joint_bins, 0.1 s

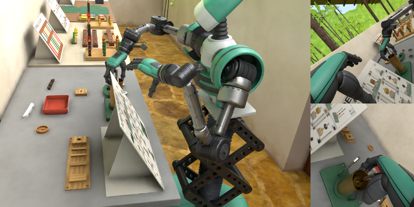R joints 102 61 -89 122 76 -59 31, 476 -113 978, -1 1 -100, 81 58 0, 50, tips 15 14 124, 25 80 125, 6 79 125, -10 40 61, -21 40 55. L joints 30 26 25 129 92 -94 -20, 411 206 1117, 31 -52 -80, -41 69 -60, 96, tips 15 12 123, 21 -106 124, 4 -106 125, -13 -107 122, -28 -104 102. Torso joints 229. Base. Camera 584 1169 1536, -20 -86 -46, -98 19 7

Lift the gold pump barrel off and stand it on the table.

135 128 125 127 132 128 127 94 128 128 128 128 128 128 128 128 128 128 128 128 128 128 128 127 128 128 128 128 128 128 255 128 128 128 128 128 128 128 128 128 128 128 128 128 128 128 128 128 128 128
